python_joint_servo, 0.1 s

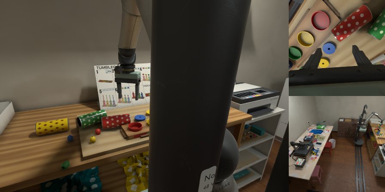R joints -18 23 -24 102 11 57 29, 539 -17 167, 1 -1 -100, 64 77 0, 75. Torso joints 468. Base. Camera -148 221 419, 86 -40 -33, -42 -91 1
arm.servo_j([-0.308, 0.408, -0.426, 1.776, 0.186, 0.990, 0.510])
arm.gripper.move(0.075)
torso.move(0.468)
base.move(0.000, 0.000, 0.000)

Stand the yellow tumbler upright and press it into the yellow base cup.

arm.servo_j([-0.397, 0.454, -0.425, 1.726, 0.209, 1.000, 0.718])
